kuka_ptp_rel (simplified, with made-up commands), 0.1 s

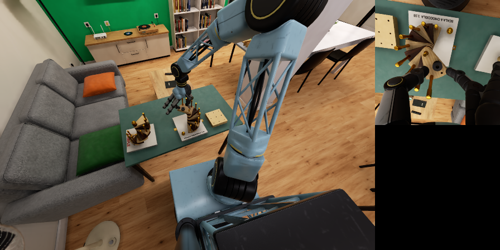R joints 29 28 43 118 -27 44 -71, 608 62 983, 0 0 -100, -20 98 0, 40, tips 0 -33 176, 30 124 157, 0 31 178, -30 125 157. Torso joints 499. Base. Camera 9 185 1639, 54 -14 -83, -25 -97 0

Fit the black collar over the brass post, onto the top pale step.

PTP_REL {A1 -0.52, A2 0.61, A3 -0.53, A4 0.10, A5 -0.62, A6 -0.59, A7 0.55}
GRIP(40.6)
